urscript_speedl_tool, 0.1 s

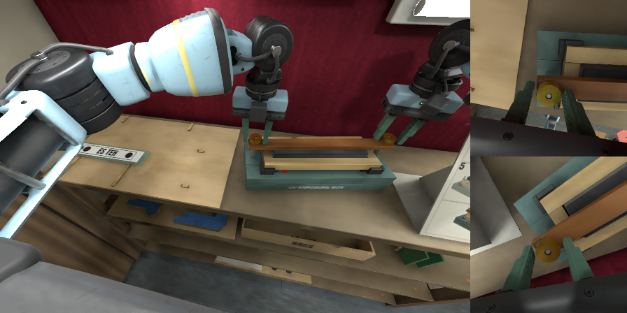R 396 294 344, 1 100 0, -93 1 35, 41. L 52 295 342, 0 100 -1, 98 0 -17, 40. Base. Camera 430, 0 73 68, 100 0 0

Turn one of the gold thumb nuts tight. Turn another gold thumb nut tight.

speedl(in_tool([-0.002, 0.000, 0.004, 0.00, 0.00, 0.05]), a=5) # right
rq_move(209) # right
speedl(in_tool([-0.001, 0.000, 0.000, 0.01, 0.09, 0.05]), a=5) # left
rq_move(209) # left
set_base([0.000, 0.000, 0.00])
